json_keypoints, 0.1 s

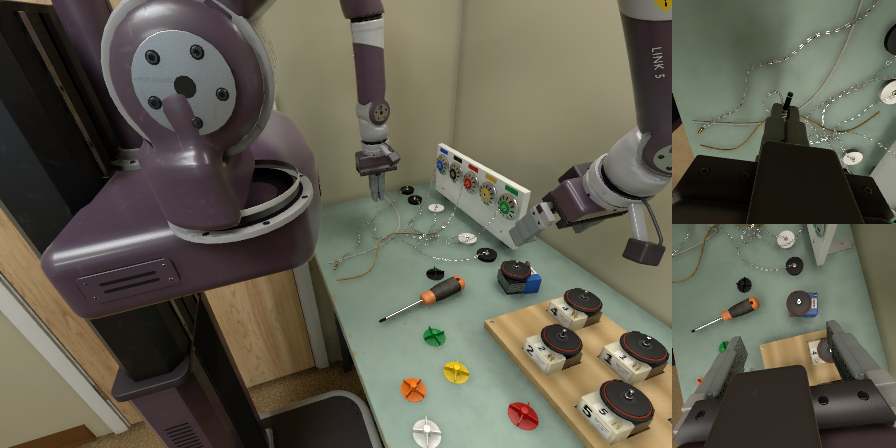R 493 -130 206, 3 55 -83, 100 -6 0, 94. L 356 276 107, 0 0 -100, 100 -6 0, 6. Base. Camera 92 -475 528, 16 83 -53, 96 -25 -11
{"right": {"points": [489.6, -195.8, 305.9, 436.4, -126.0, 206.2, 550.2, -133.2, 205.6]}, "left": {"points": [356.0, 275.4, 226.5, 369.2, 275.1, 106.6, 343.0, 276.5, 106.5]}, "base": [0.0, 0.0, 0.000]}

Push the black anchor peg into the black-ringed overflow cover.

{"right": {"points": [490.0, -196.0, 305.9, 436.8, -126.1, 206.2, 550.6, -133.3, 205.7]}, "left": {"points": [384.8, 275.0, 233.7, 395.1, 271.9, 113.7, 376.6, 279.5, 113.6]}}
